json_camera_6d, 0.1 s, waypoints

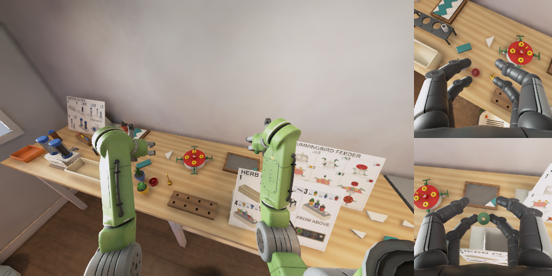R 233 36 632, 10 18 98, 99 9 -12, 44, tips 18 -30 147, 18 30 146, -18 17 149, -18 -16 148. L -284 58 622, -12 18 98, 98 -12 14, 39, tips 18 27 147, 18 -28 147, -18 -28 147, -18 27 146. Base. Camera 775, 0 -76 -65
{"right": {"position": [0.233, 0.036, 0.632], "rotation": [0.110, -0.980, 0.164, 0.988, 0.091, -0.122], "gripper": 0.044, "thumb": [0.018, -0.030, 0.147], "index": [0.018, 0.030, 0.146], "middle": [-0.018, 0.017, 0.149], "ring": [-0.018, -0.016, 0.148]}, "left": {"position": [-0.284, 0.058, 0.622], "rotation": [-0.142, -0.976, 0.162, 0.983, -0.120, 0.138], "gripper": 0.039, "thumb": [0.018, 0.027, 0.147], "index": [0.018, -0.028, 0.147], "middle": [-0.018, -0.028, 0.147], "ring": [-0.018, 0.027, 0.146]}, "base": [0.000, 0.000, 0.000]}

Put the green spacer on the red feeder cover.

{"right": {"position": [0.234, 0.037, 0.629], "rotation": [0.111, -0.980, 0.165, 0.988, 0.092, -0.122], "gripper": 0.043, "thumb": [0.018, -0.030, 0.147], "index": [0.018, 0.030, 0.146], "middle": [-0.018, 0.005, 0.145], "ring": [-0.018, -0.004, 0.144]}, "left": {"position": [-0.284, 0.059, 0.619], "rotation": [-0.144, -0.976, 0.161, 0.983, -0.123, 0.136], "gripper": 0.039, "thumb": [0.018, 0.027, 0.147], "index": [0.018, -0.028, 0.147], "middle": [-0.018, -0.028, 0.147], "ring": [-0.018, 0.028, 0.147]}, "base": [0.037, 0.044, 0.077]}
